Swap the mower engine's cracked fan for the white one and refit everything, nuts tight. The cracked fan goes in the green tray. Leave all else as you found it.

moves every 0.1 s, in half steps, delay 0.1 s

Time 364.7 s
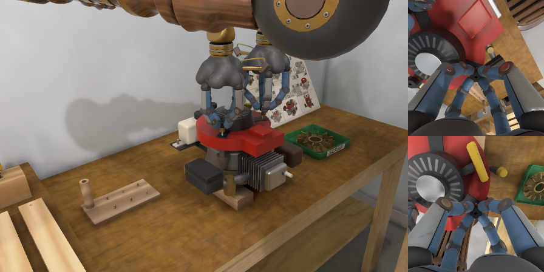C526 R538593484500600500600500496019t500480677i520500677m500519677r480499677e636491502 L505593458499600500568500427019t500519677i519501678m500481677r481500678e429495393

R500506498 L502506498
R500514498500506500500 L502512498500506500500
R500510498500538500500 L500508498500538500500t499478486m501533476r535499475e503506505
R500502498500572500500e496506501 L500502498500572498500e500500500
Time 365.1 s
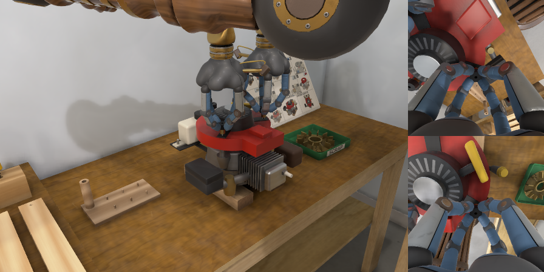C526 R537595484500600500599500490019t500480677i520499677m500519677r480499677e635493502 L505594459499600499563500423019t500519677i519501678m500481677r481500678e429496394

R500500498500586500500 L500500498500586500500
R500500498500588500500e496504501 L500500498500588500500e502500502
R500500498500588500500 L502500498500588500500
R500500498500588500500e496504501 L502500498500588500500e505498505
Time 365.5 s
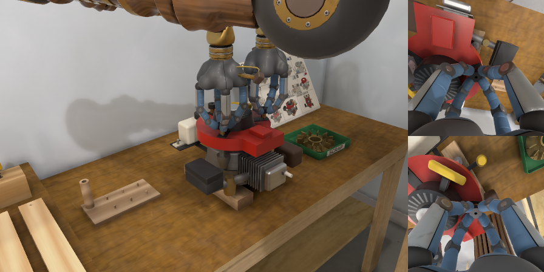C526 R537595484500600500573500432019t500480677i520499677m500519677r480499677e635493502 L505594459500600500503500400019t500519677i519501678m500481677r481500678e429495394

R500500498500588500500 L500500498500590500500
R502500498500588500500e496504501 L500500498500590500500e503498503
R502500498500588500500 L502500498500588500500
R500500498500588500500e496504501 L502500498500588500500e502500502
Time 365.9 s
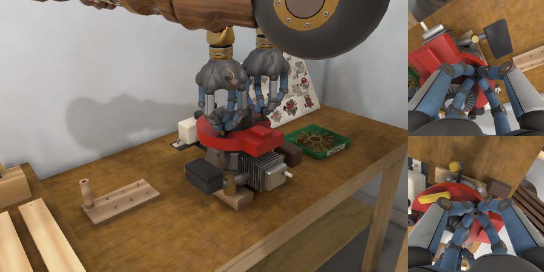C526 R537595484500600500514500401019t500480677i519499677m500519677r480499677e635493502 L505595459500600500439500421019t500519677i519501678m500481677r481500678e429494394

R502500498500590500500 L500500498500588500500
R502500498500590500500e496506501 L500500498502588500500e502500500
R502500498500588500500 L500500498502588500500
R502500498500588500500e496504501 L500500498500588500500e500500500
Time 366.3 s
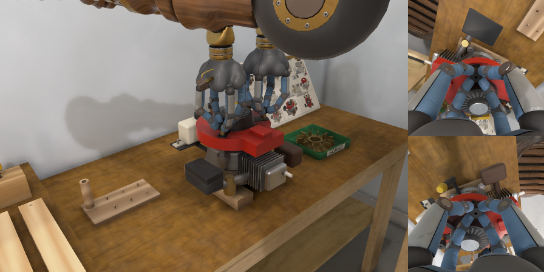C526 R537595484500600500447500415019t500480677i520499677m500519677r480499677e636494502 L505595459500600501403500477019t500519677i519501678m500481677r481500678e429493394

R502500498500588500500 L502500498500588500500
R502500498500588500500e496506501 L502500498500588500500e502500502
R502500498500588500500 L500500498500588500500
R502500498500588500500e496504501 L502500498500588500500e502500502
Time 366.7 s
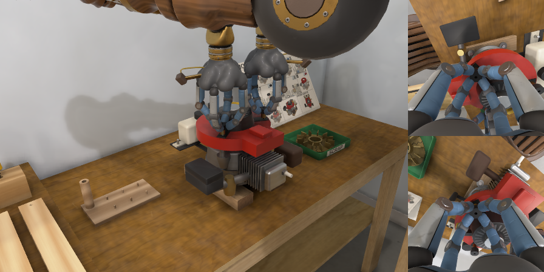C526 R537595484500600500406500467019t500480677i520500677m500519677r480499677e636494502 L505595459500600500410500543019t500519677i519501678m500481677r481500678e429493394

R502500498498588500500 L502500498500588500500
R502500498500588500500e498506502 L500500498502588500500e503500503
R502500498500588500500 L500500498502588500500
R502500498500588500500e498504500 L502500498500588500500e500500502
